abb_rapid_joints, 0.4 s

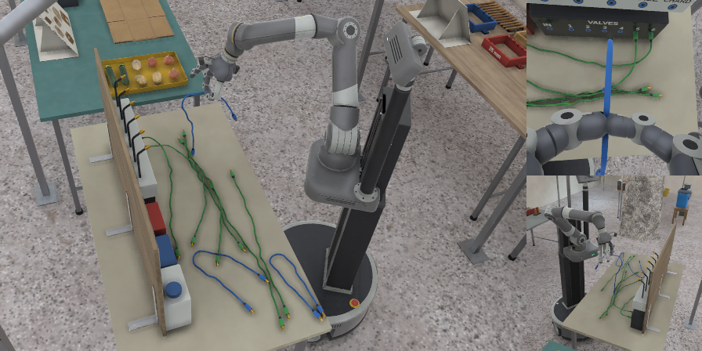R joints 83 43 109 106 154 -77 -64, 594 -30 1202, 42 11 -90, 46 -88 11, 0, tips 0 -18 156, 30 95 176, 0 0 159, -30 95 177. Torso joints 741. Base. Camera 231 1498 2454, 5 -68 -73, -98 -17 9
MoveAbsJ [82.8,42.6,108.5,106.3,153.7,-76.9,-63.5], vmax, fine, tool0;
g_MoveTo 0.0;
Set_thumb [0.0,-17.8,156.4];
Set_index [30.3,94.9,176.1];
Set_middle [0.0,-0.1,158.6];
Set_ring [-30.3,94.8,176.5];
Set_torso [741.2];
Set_base [0.0,0.0,0.0];

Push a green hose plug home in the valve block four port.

MoveAbsJ [90.0,37.0,113.2,111.7,152.4,-76.4,-44.8], vmax, fine, tool0;
Set_thumb [0.0,-0.9,145.8];
Set_index [30.3,95.4,176.0];
Set_middle [0.0,-25.4,137.1];
Set_ring [-30.3,94.4,176.7];
